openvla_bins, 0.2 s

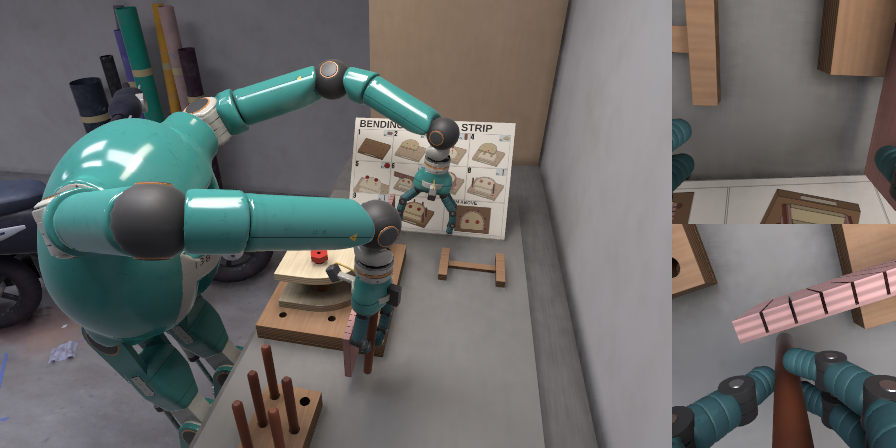R 57 198 814, -1 84 54, 49 -47 73, 5, tips 0 -13 145, 12 8 146, -12 11 147. L 222 -8 1195, -7 82 56, -97 -20 17, 110, tips 0 64 146, 12 -63 147, -12 -63 147. Base. Camera 739, -6 -84 -53

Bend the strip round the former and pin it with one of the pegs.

122 128 130 130 128 128 0 128 128 128 128 128 128 128 128 128 124 128 129 128 128 128 222 128 128 128 128 128 128 128 128 128 128 128 128
